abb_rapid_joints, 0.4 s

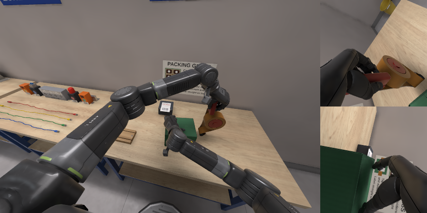R joints 44 12 -70 100 -13 -72 2, 524 26 144, 72 -40 -56, 53 85 6, 96, tips 15 -12 123, 24 99 126, 7 105 125, -10 40 66, -22 39 60. L joints 87 -1 -74 62 82 -64 -37, 547 -154 295, 34 3 -94, 2 100 4, 16, tips 17 -28 124, 21 -60 126, 4 -58 124, -13 -52 119, -19 -26 89. Torso joints 374. Base. Head 13 40. Camera 77 19 656, 74 18 -64, 23 -97 0
T_ROB_R: MoveAbsJ [44.3,11.8,-70.0,99.9,-12.7,-71.7,1.5], vmax, fine, tool0;
T_ROB_R: g_MoveTo 96.0;
T_ROB_R: Set_thumb [15.3,-11.8,123.1];
T_ROB_R: Set_index [23.6,99.4,126.1];
T_ROB_R: Set_middle [6.6,105.4,125.0];
T_ROB_R: Set_ring [-9.7,40.2,66.0];
T_ROB_R: Set_little [-21.5,39.4,59.7];
T_ROB_L: MoveAbsJ [87.3,-1.4,-73.9,62.1,82.1,-63.6,-36.7], vmax, fine, tool0;
T_ROB_L: g_MoveTo 15.6;
T_ROB_L: Set_thumb [17.4,-28.3,124.5];
T_ROB_L: Set_index [21.3,-60.3,126.0];
T_ROB_L: Set_middle [3.9,-57.5,124.0];
T_ROB_L: Set_ring [-12.5,-52.0,118.5];
T_ROB_L: Set_little [-19.3,-26.1,88.9];
Set_torso [373.8];
Set_base [0.0,0.0,0.0];
Set_head [13.4,39.9];

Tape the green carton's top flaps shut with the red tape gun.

T_ROB_R: MoveAbsJ [44.2,11.7,-70.2,99.4,-12.2,-72.2,1.4], vmax, fine, tool0;
T_ROB_R: g_MoveTo 84.0;
T_ROB_R: Set_thumb [23.6,-10.5,123.8];
T_ROB_R: Set_index [26.6,90.7,127.8];
T_ROB_R: Set_middle [6.5,105.4,125.0];
T_ROB_R: Set_little [-21.4,39.4,59.8];
T_ROB_L: MoveAbsJ [87.4,1.5,-74.8,65.1,82.4,-67.3,-36.9], vmax, fine, tool0;
T_ROB_L: g_MoveTo 0.8;
T_ROB_L: Set_thumb [14.9,-68.2,105.6];
T_ROB_L: Set_index [19.5,-33.7,113.1];
T_ROB_L: Set_middle [4.2,-52.3,122.1];
T_ROB_L: Set_ring [-11.9,-48.6,117.0];
T_ROB_L: Set_little [-15.4,-25.2,86.8];
Set_base [0.0,0.1,0.0];
Set_head [13.3,39.9];
